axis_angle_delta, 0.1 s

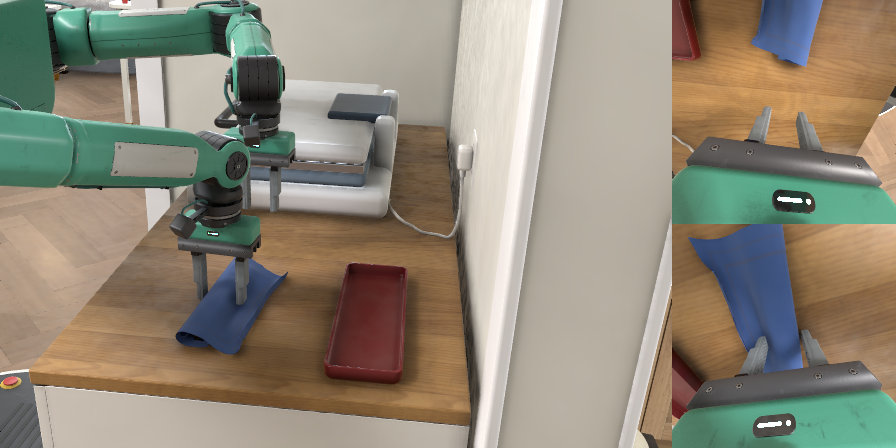R 574 -222 19, 0 0 -100, -100 9 0, 50. L 593 -38 94, 1 0 -100, -100 7 -1, 38. Base. Camera 850 -1160 552, -10 91 -40, 99 13 3

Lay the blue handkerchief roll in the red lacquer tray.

right position: 0.0 0.0 0.0; rotation: 0.57 -0.82 -0.01 0.2
left position: 0.0 0.0 0.0
base: 0.0 0.0 0.0
